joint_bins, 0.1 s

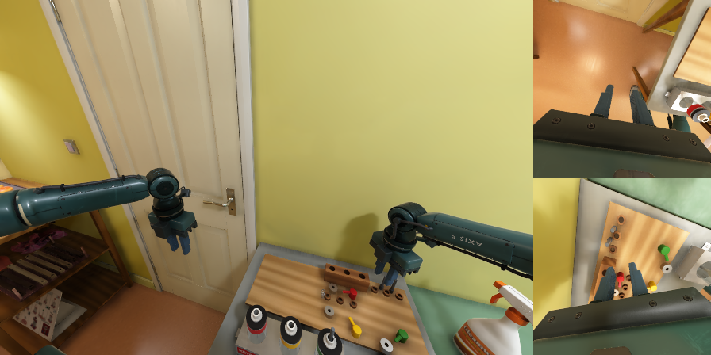R joints 90 30 -106 73 -85 76 -79, 554 -188 113, -1 0 -100, -86 -52 1, 25. L joints 107 77 -110 111 92 -85 33, 401 380 191, 1 0 -100, 0 -100 0, 31. Torso joints 330. Base. Camera 117 28 588, 86 28 -42, 31 -95 0

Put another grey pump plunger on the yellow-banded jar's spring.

124 124 129 112 129 127 117 58 128 128 128 128 128 128 128 72 128 128 128 128
